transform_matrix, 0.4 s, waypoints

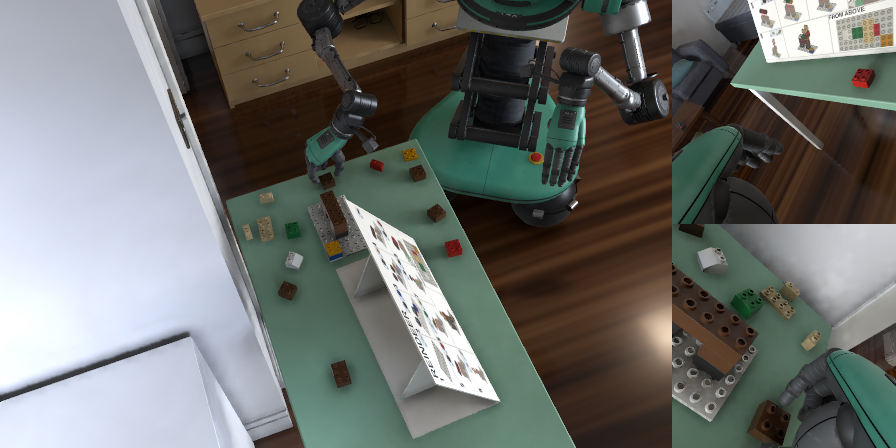R 613 -349 30, 0 0 -100, 62 -78 0, 23, tips 15 20 125, 15 73 126, 6 43 74, -10 40 66, -22 39 59. L 544 155 151, 0 0 -100, -100 0 0, 96, tips 15 12 123, 21 -106 124, 4 -106 125, -13 -107 122, -28 -104 102. Base. Camera 1627 89 1546, -49 -21 -84, -27 96 -8
right matrix: 0.784 0.620 -0.001 0.613 0.620 -0.784 -0.001 -0.349 -0.002 0.001 -1.000 0.030; gripper: 0.023; thumb: 0.015 0.020 0.125; index: 0.015 0.073 0.126; middle: 0.006 0.043 0.074; ring: -0.010 0.040 0.066; little: -0.022 0.039 0.059
left matrix: 0.000 -1.000 -0.001 0.544 -1.000 0.000 0.000 0.155 0.000 0.001 -1.000 0.151; gripper: 0.096; thumb: 0.015 0.012 0.123; index: 0.021 -0.106 0.124; middle: 0.004 -0.106 0.125; ring: -0.013 -0.107 0.122; little: -0.028 -0.104 0.102
base: 0.000 0.000 0.000

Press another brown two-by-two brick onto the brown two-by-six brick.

right matrix: 0.785 0.620 0.001 0.613 0.620 -0.785 -0.002 -0.350 0.000 0.002 -1.000 0.019; gripper: 0.014; thumb: 0.015 0.025 0.125; index: 0.015 0.068 0.126; middle: 0.006 0.044 0.075; little: -0.021 0.039 0.060
